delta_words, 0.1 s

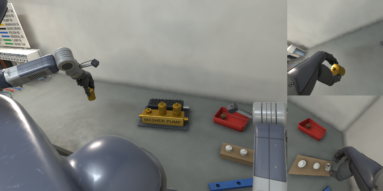R 351 515 453, 0 100 0, 74 0 67, 30, tips 15 24 125, 24 69 125, 6 70 126, -10 40 66, -21 39 60. L -307 416 783, 0 100 0, 3 0 -100, 30, tips 16 -25 124, 24 -70 125, 7 -70 125, -10 -43 56, -22 -41 51. Base. Camera 594, -6 51 86, 99 11 0

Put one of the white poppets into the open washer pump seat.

R down 4t500500500i500500501m500500500r500500500l500500500 L up 1 near 1 close 15t501484496i499508498m500506498r500500500l501500500 B500500500
